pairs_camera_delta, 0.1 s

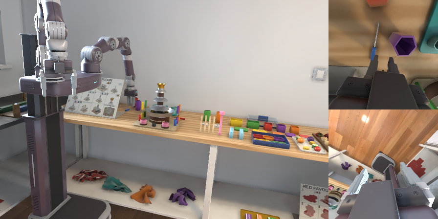R -400 -66 949, -6 96 26, -87 8 -48, 94. L -265 -38 1992, -1 96 27, 92 11 -37, 30. Base. Camera 1337, 6 -97 -25

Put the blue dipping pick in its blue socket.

R: position x=+0 y=+0 z=+0 | L: position x=-27 y=-1 z=+7 rotation rx=-1.2 ry=+1.5 rz=+2.9 | base forward=+0 left=+0 turn_left=+0.0
